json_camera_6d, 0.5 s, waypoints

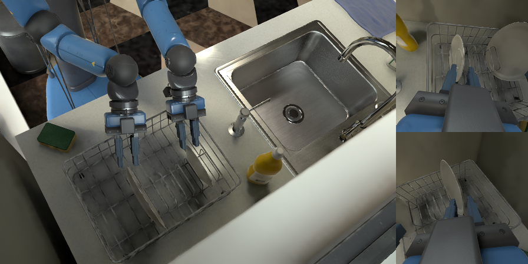R -176 72 850, 2 98 21, -94 9 -33, 26. L -24 29 931, 9 94 32, -92 20 -33, 26. Camera 998, 12 -43 -89
{"right": {"position": [-0.176, 0.072, 0.850], "rotation": [0.340, 0.190, -0.921, -0.940, 0.087, -0.329], "gripper": 0.026}, "left": {"position": [-0.024, 0.029, 0.931], "rotation": [0.377, 0.262, -0.888, -0.922, 0.197, -0.333], "gripper": 0.026}}

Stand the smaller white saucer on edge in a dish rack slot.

{"right": {"position": [-0.177, -0.017, 0.831], "rotation": [0.344, 0.184, -0.921, -0.939, 0.083, -0.334], "gripper": 0.071}, "left": {"position": [-0.032, -0.057, 0.901], "rotation": [0.377, 0.260, -0.889, -0.922, 0.197, -0.333], "gripper": 0.070}}
